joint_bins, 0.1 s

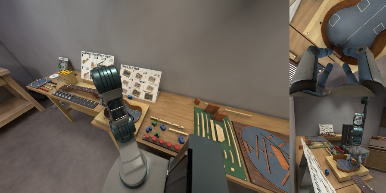R joints 47 -7 5 115 -6 56 -125, 449 -325 114, 8 0 -100, 0 100 0, 51, tips 0 -35 157, 36 0 158, 0 35 157, -36 0 158. Torso joints 577. Base. Head -69 43. Camera -31 85 694, 26 -68 -68, -94 -35 0

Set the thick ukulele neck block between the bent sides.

130 129 123 128 127 133 130 85 128 127 128 128 128 128 128 129 128 128 128 128 128 128 128 128 128 128
